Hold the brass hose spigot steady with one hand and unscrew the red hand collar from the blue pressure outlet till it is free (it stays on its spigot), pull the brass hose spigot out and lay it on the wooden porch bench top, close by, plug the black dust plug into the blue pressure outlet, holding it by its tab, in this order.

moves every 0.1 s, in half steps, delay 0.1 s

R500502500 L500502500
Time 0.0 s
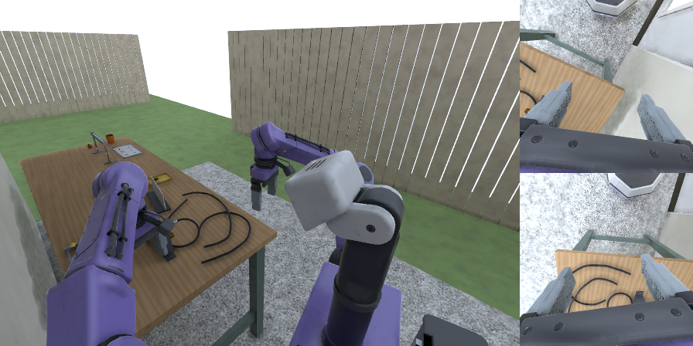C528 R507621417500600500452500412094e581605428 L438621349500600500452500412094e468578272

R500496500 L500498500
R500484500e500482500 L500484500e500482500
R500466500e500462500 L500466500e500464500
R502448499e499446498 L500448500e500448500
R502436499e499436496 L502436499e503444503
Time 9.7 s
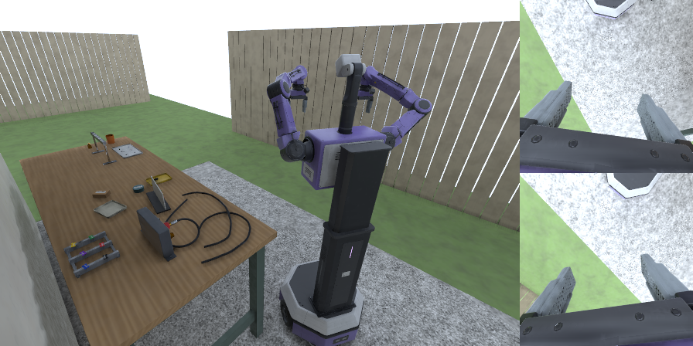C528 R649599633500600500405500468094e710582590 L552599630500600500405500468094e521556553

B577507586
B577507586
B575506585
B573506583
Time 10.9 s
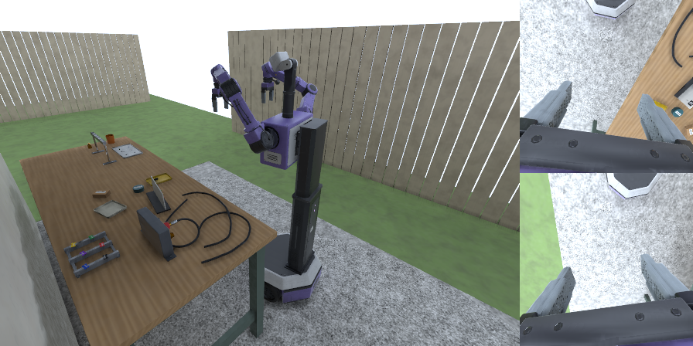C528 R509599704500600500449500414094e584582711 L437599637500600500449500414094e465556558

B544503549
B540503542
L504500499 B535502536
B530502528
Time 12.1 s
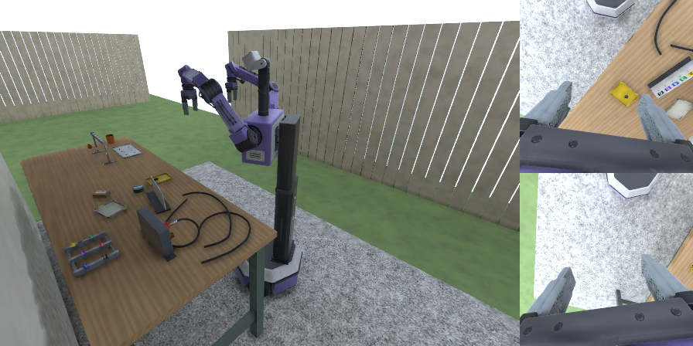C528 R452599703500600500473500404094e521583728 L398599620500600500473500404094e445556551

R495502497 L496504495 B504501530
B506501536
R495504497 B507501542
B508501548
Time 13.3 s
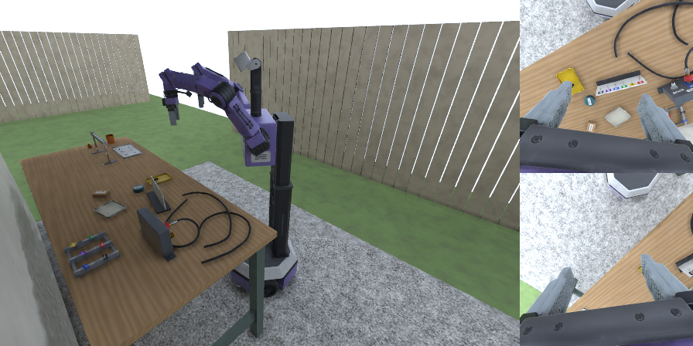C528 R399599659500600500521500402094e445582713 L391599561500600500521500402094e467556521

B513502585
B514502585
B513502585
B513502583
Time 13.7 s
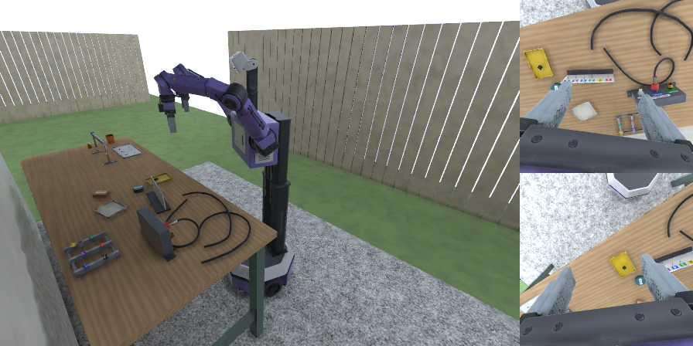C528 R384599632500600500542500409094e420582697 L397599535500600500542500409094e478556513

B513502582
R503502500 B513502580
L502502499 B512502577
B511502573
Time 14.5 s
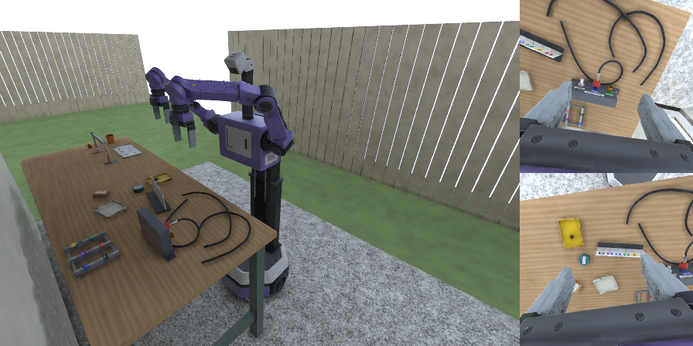C528 R373599567500600500579500438094e374582640 L429599487500600500579500438094e512556505

L498502501 B507502547
R500502503 B506502540
B504502532
L500502503 B503502525
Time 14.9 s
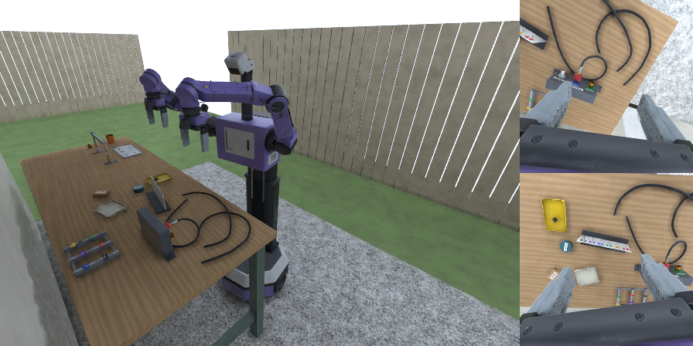C528 R375599551500600500585500448094e368582626 L440599478500600500585500448094e519556505

R500502506 B502502519
B501502511
L498502501
hold
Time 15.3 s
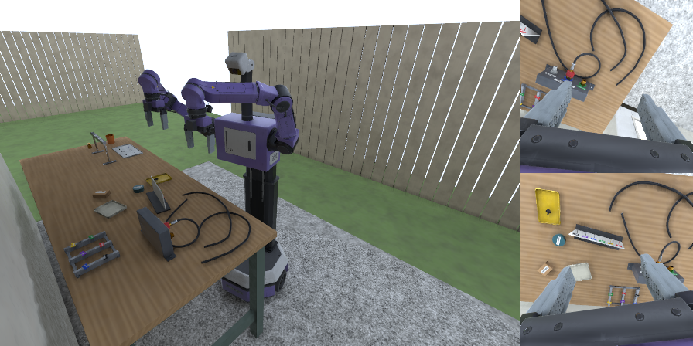C528 R376599545500600500588500452094e366583619 L445599475500600500588500452094e522556506

hold
hold
hold
hold
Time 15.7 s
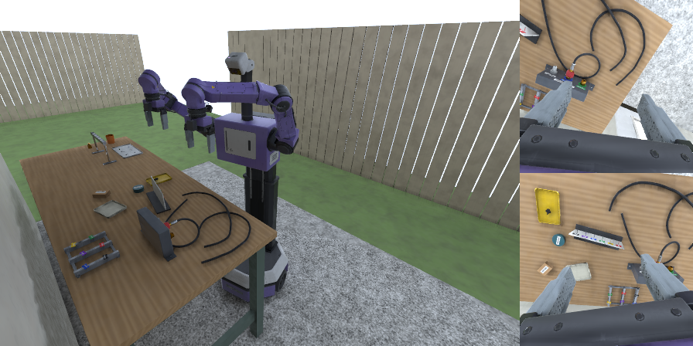C528 R376599545500600500588500452094e366583619 L445599475500600500588500452094e522556506

L500502500
hold
hold
R504514486501488502489 L497516505504488499484 B500500500
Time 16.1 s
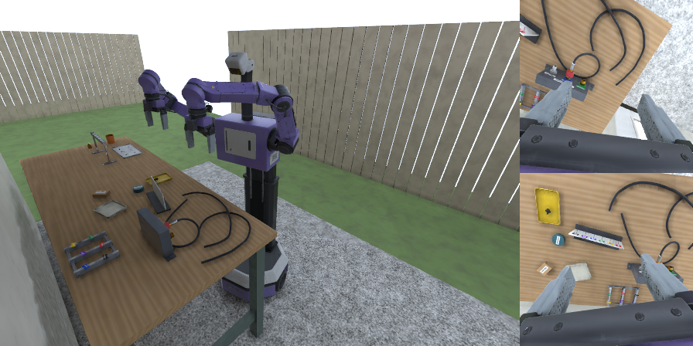C528 R376599545500600500588500453094e366583619 L445599475500600500588500453094e522556506

R508528469503474503478 L494532511509472495468
R512546450505452506500 L489554520516452494500
R516558436508438509489 L483566526523438493484
R517566427506428510500 L478576530527428495500
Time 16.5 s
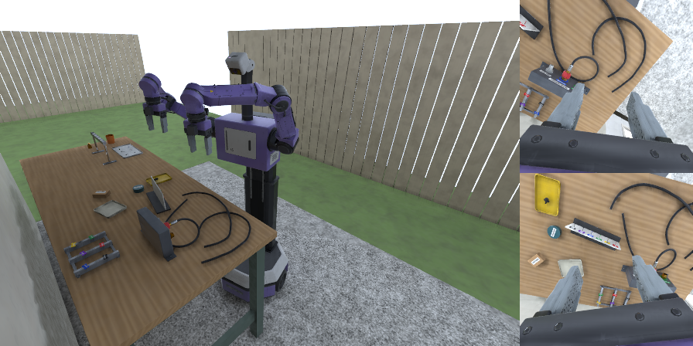C528 R378604540498600502595503469061e365583615 L444605477502600506595500469048e521557506

R518568423505424512489e483524425 L475578529529424496484e485510489
R518568423503424513500e483532425 L475578529527422501500e495510488
R518570423500424513500 L472576529527424503500
R518570423500424513500 L471576528528424508500
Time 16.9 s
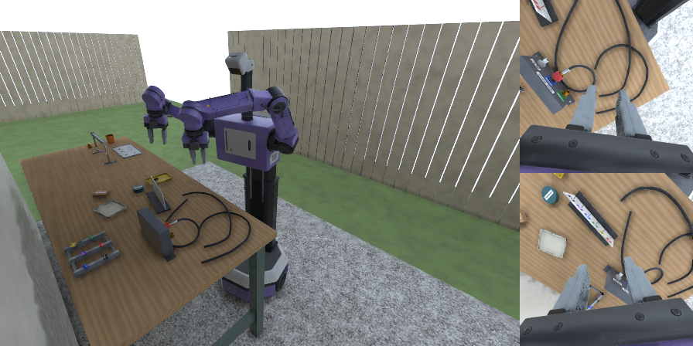C528 R381615527489599503599510512050e362586603 L440618482497597522599500513030e517558505

R517570422498424513500 L470576526528424511500
R517572422498424513500 L468576525525422513500
R517572422495424512500e490560440 L467576520523422517500
R518574423493422514500e491568444 L466574519521424519500
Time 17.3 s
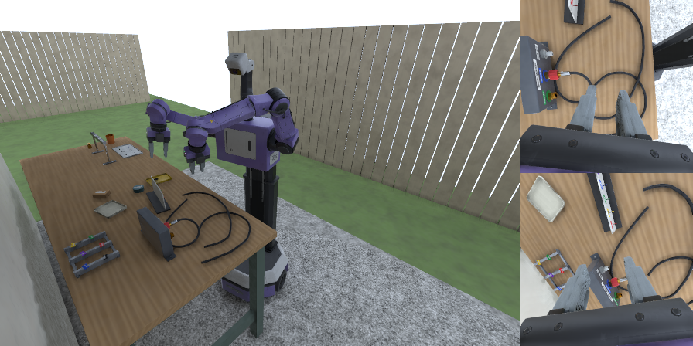C528 R383626514482598497583517553050e361592591 L434631487480593532583499555030e519559504

R518574423492422512500e494572450 L465574514518424521500
R521574424491424511500e498574454 L464574513517424522500
R520576425491424511500e498576464 L464576510514422525500
R520576425488424510500e499582472 L464574507511422528500
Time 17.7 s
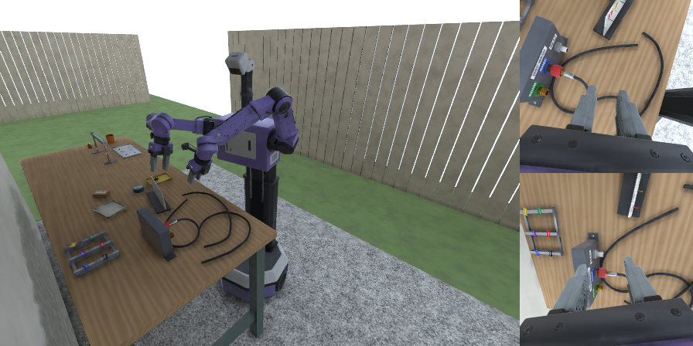C528 R387640499480597483546524585050e360607580 L427645490452584526546499589030e521558504

R521578426487424509500 L464574502506424529500
R522578428485424507500 L465574499504424529500
R522582431485424505500 L466576495501424528500
R522584434485422505500e507578496 L468574491498422528500e476558442
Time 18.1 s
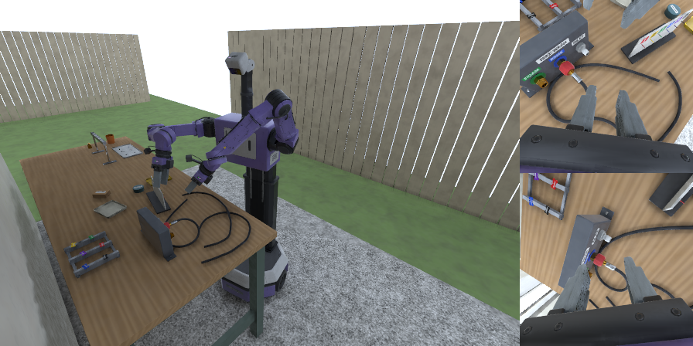C528 R391651488486594471509531595050e360617577 L422656490434575506508499600030e521560501

R520586438484422503500e510576499 L467574486494422529500e457572442
R520588443483424502500e511574504 L469572482491422529500
R519590449483426499500e512568505 L467568481487424527500
R516584460485430497500e512558505 L469560476487428525500
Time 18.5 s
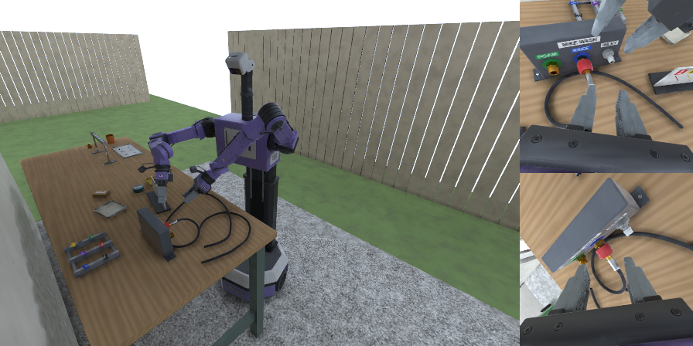C528 R395668477503591459462539584050e362632576 L416670486429562468458500591030e510574491

R513578473486436499500e511550509 L472550477484434522500
R510562484487448498500e508538509 L480538477486448517500
R506548492490462498500e507528508 L487526482489462512500
R505528496496478498500 L494516490494478508500
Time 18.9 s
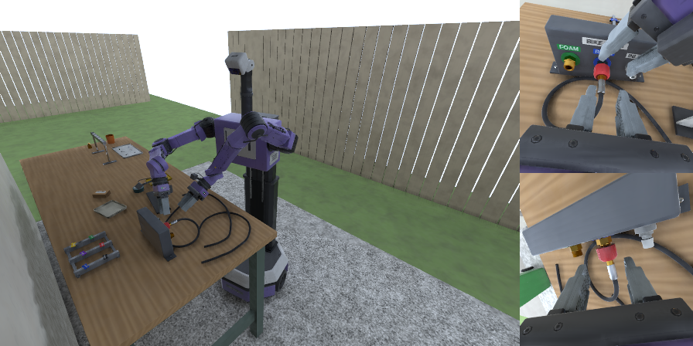C528 R397678473517589457440544567050e364639577 L412677483437553443433500574030e496581495

R503514497497490500500 L496508495
hold
R500502500
hold
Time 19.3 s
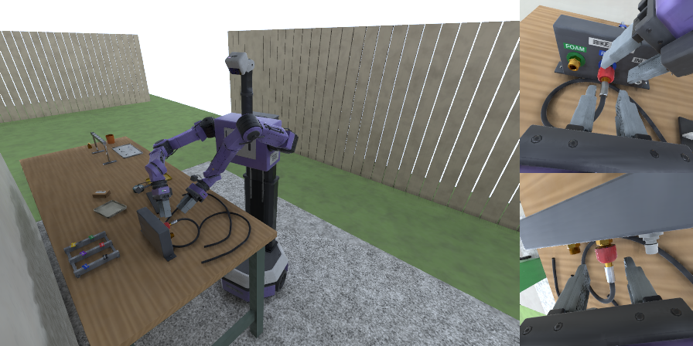C528 R397681473520588457435545562050e364641578 L411678482440550438428499569030e491584497

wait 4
L500502500
hold
hold
R502510496500500500496 L488516486
R502518490 L478530474
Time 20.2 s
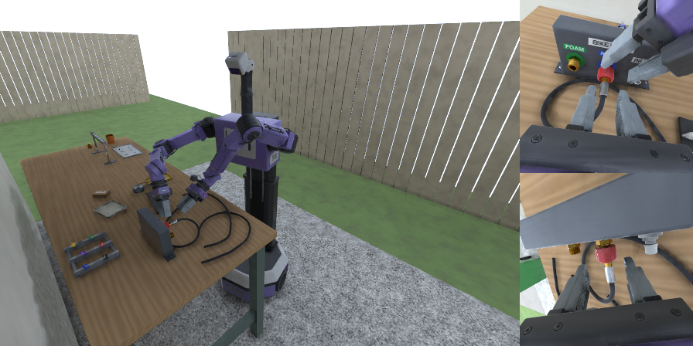C528 R397681473520588456436545562050e364641578 L411678482440550438428500569030e491584497

R503532482 L469546464
R502540477 L469556464499500498500
R504544478 L475554471499502498500e490560479
R506542479 L483546483e499558474
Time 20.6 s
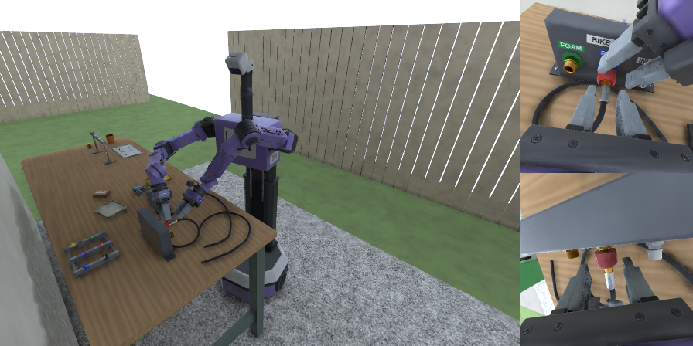C528 R397685470520588457436545562046e365642576 L407684477440550438428500569030e489590496

R507536483500502500500 L493532492
R508530485 L499522496500500500470
R505522490
R503514495
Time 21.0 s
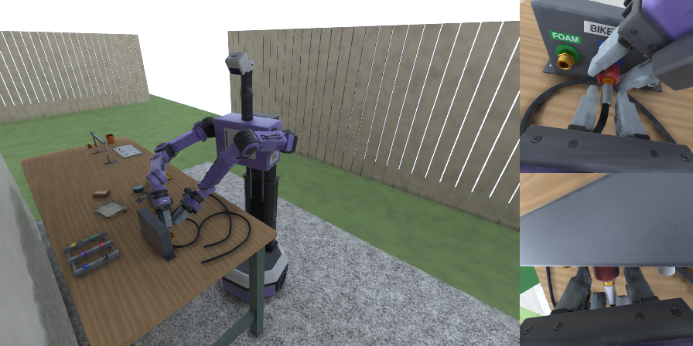C528 R398691467520588457436545562046e368645572 L405690474440550438428500570015e489598492

R502508496
hold
hold
R500502500500500500476
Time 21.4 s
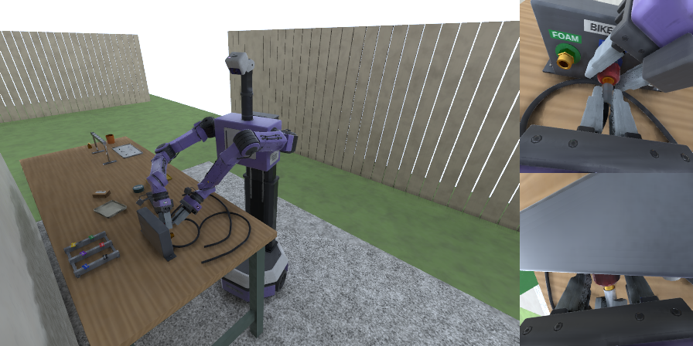C528 R399692466520588456436545562046e368645572 L405690474440550437428501570015e488599492

hold
hold
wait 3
R498502501510500512500e509496479
R498504501522500523500
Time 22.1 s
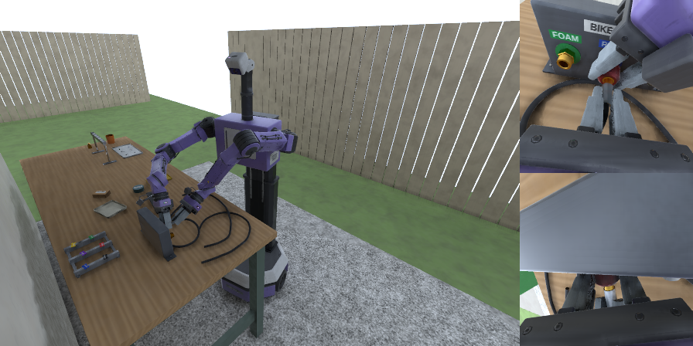C528 R399692467520588457436545562035e369645572 L405690474440550437428501570015e488599492

R497504503532500533500
R497504503537500537500
R497504503537500537500
R497502503537500537500e543472431
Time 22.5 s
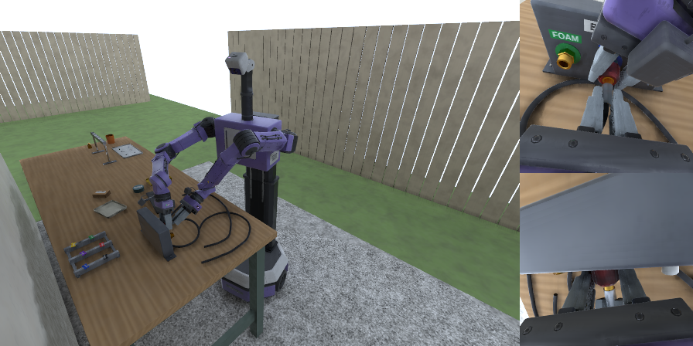C528 R398693467506595470431526567035e372641564 L405690475440550437428501570015e488599492

R497502503537500537500
R497502503537500537500
R497502503536500535500
R497502503533500535510
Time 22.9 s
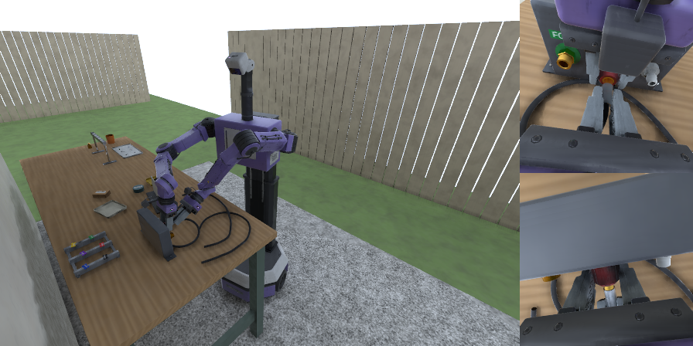C528 R398693468483598493429492570034e382635550 L405690474440550437428501570015e488599492

R497502503524500524507
R497498500
R494492502503500503500
R494490505496500495500e484502512
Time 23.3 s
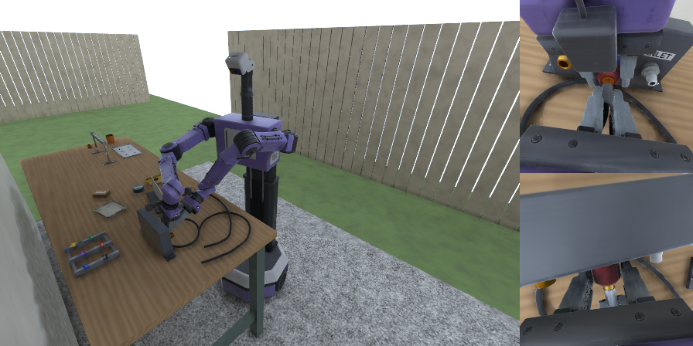C528 R397693468470595505431475568041e387633545 L405690474440550438428500570015e488599492

R492510507495500494500e480512520
R491536508493500492500e481524521
R489556509493500492500e484528522
R491564508495500494500e490528519
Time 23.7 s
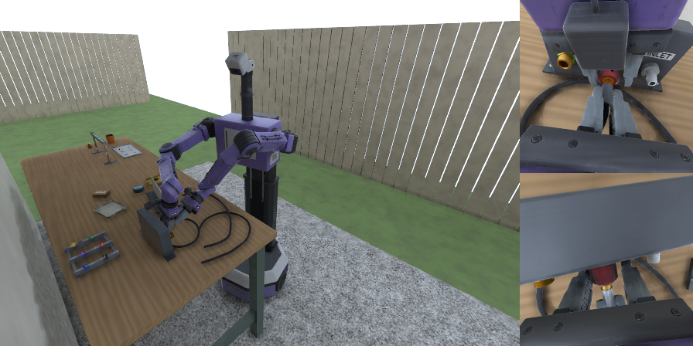C528 R397693469473596502430478568042e385634547 L405690474440550438428500570015e489599492

R497552500496500495500e501522507
R506530492e512512495
R511496488e512498490
R514466488e506484489
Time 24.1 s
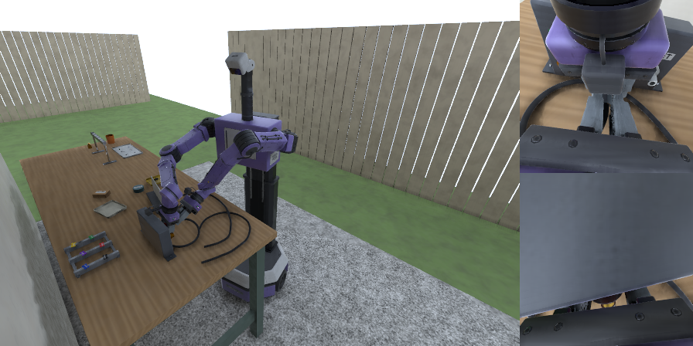C528 R396701469476597500429482569041e385638548 L405690474440550438428500570015e489599492

R514446488e502476487
R514442488
R503456497
R489478509
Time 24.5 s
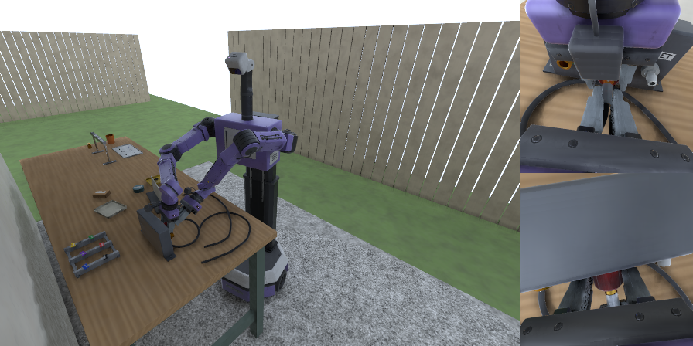C528 R398693467476597500429483569042e385634547 L405690475440550437428501570015e488599492

R485510513
R486540512
R488560510e499526508
R489564509e504530507
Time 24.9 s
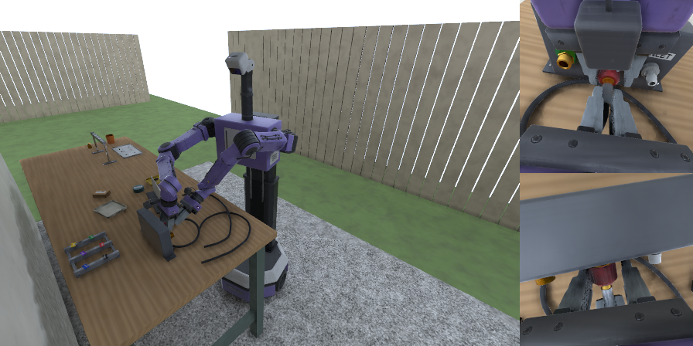C528 R397693468476597499429483568042e383634548 L405690474440550438428500570015e489599492

R498550501e511524498
R505530493e516512491
R511496488e514494485
R512466487e508486488
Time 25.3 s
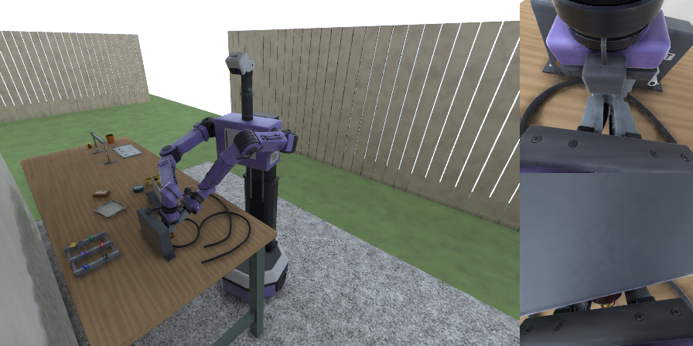C528 R396701469476597500429483569041e384638548 L405690474440550438428500570015e489599492

R512446487
R514440488
R503456497
R489478509
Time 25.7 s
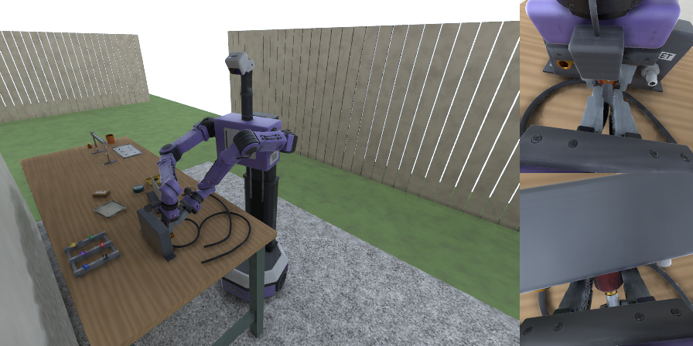C528 R398693467476597500429483569042e385634547 L405690475440550437428501570015e488599492

R485512513
R486540512
R489560512e499528508
R489564509e504532507
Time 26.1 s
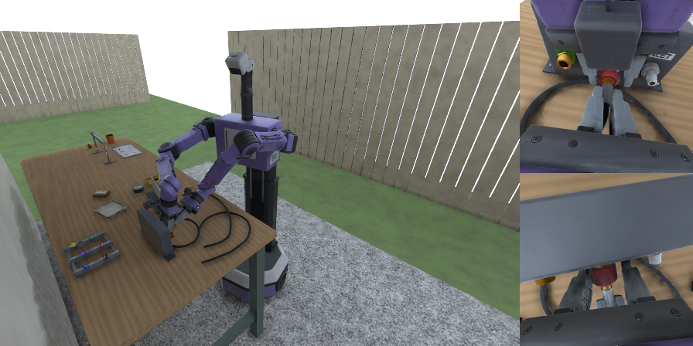C528 R397693468476597499429483568042e383634548 L405690474440550438428500570015e489599492

R498550501
R505530493
R511496488
R514468485
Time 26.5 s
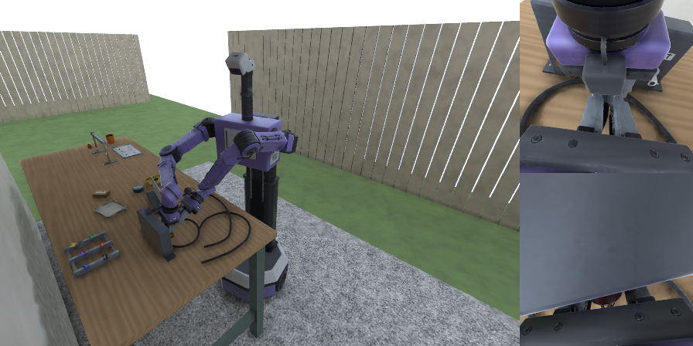C528 R396701469476597500429483569041e385638548 L405690475440550437428500570015e489599492

R514446485
R514440488e501474492
R503454497e493482501
R491478511e487494506
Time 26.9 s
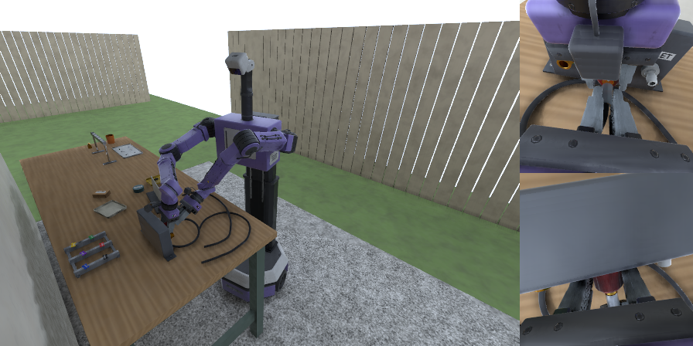C528 R398693467476597500429483569042e385635547 L405690475440550437428501569015e488599492

R485510513e486506512
R486540512e492516512
R488560510e499524508
R489564509e502526509
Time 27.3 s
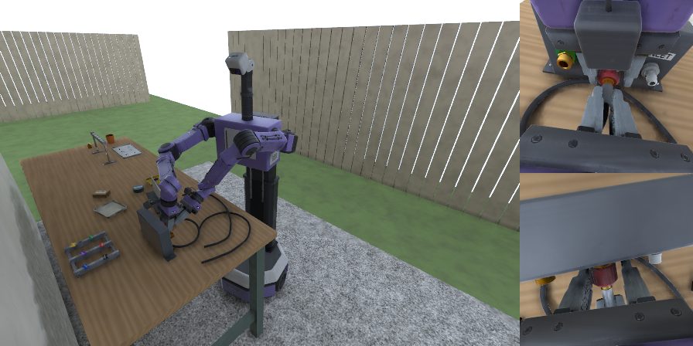C528 R397694469476597499429483568042e383636549 L405690474440550438428500570015e489599492

R498550501
R505530493
R511496488
R514466485
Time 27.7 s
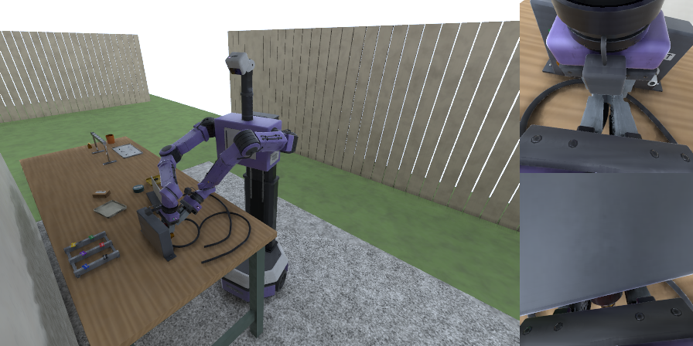C528 R396701469476597500429483569042e385638548 L405690475440550437428500570015e489599492

R514446485
R515442487e504478489
R512458490e503484492
R506478495
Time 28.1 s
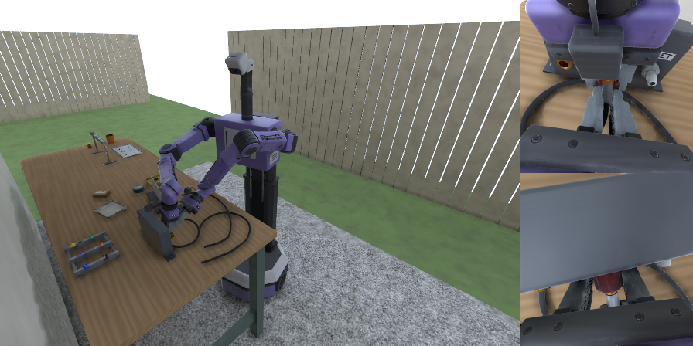C528 R398693467476597500430483569042e385635547 L405690475440550437428501569015e488599492

hold
hold
hold
hold
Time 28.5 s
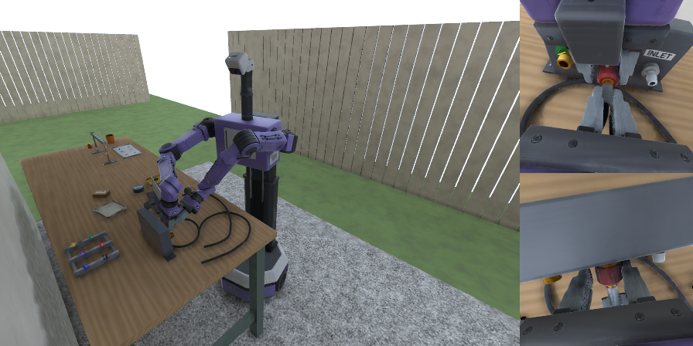C528 R398691467476597500429482569042e385634546 L405690475440550437428501570015e489599492

R495498504
R489500512
R486518515
R485542513
R488560510e499530511
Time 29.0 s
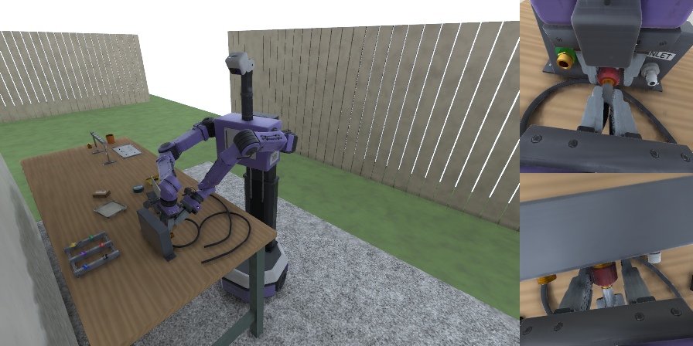C528 R397692468476597499429483569042e383634548 L405690475440550438428500570015e489599492

R489564509
R498550501
R505530493
R509496489 L500506500
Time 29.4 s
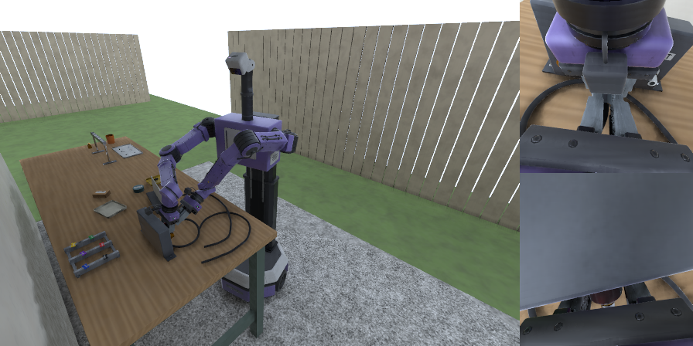C528 R396701469476597499429483568041e384639549 L405690475440550438428500570015e489599492

R512466487
R514446485 L500506500
R512440487e502472487
R505454496e496484498
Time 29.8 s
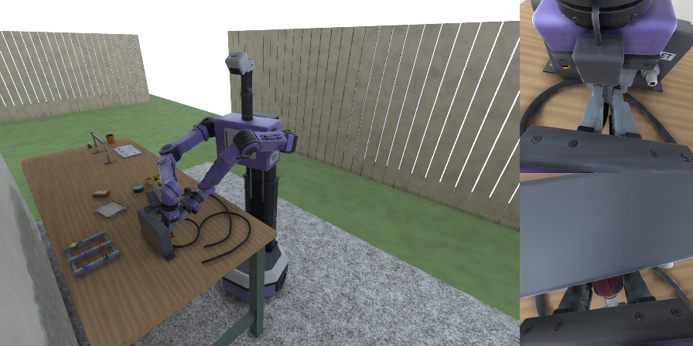C528 R398694467476597499429483569042e385635547 L405690475440550437428501569015e488599492

R489478509
R485510513
R485540513
R488560510
